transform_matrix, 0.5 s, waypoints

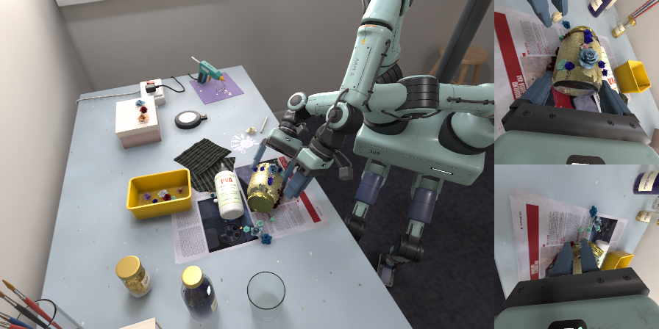R 396 -269 82, 46 -32 -83, 79 -28 55, 19. L 333 -365 49, 84 -7 -54, 21 -87 45, 87. Camera 890 -106 679, -62 -37 -69, -47 88 -5
right matrix: 0.409 0.788 0.461 0.396 0.904 -0.279 -0.325 -0.269 -0.127 0.549 -0.826 0.082; gripper: 0.019
left matrix: 0.498 0.213 0.841 0.333 0.489 -0.870 -0.069 -0.365 0.717 0.445 -0.537 0.049; gripper: 0.087

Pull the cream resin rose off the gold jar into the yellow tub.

right matrix: 0.420 0.783 0.458 0.431 0.899 -0.293 -0.324 -0.334 -0.120 0.548 -0.828 0.148; gripper: 0.014
left matrix: 0.500 0.211 0.840 0.333 0.494 -0.866 -0.077 -0.366 0.711 0.454 -0.537 0.049; gripper: 0.077
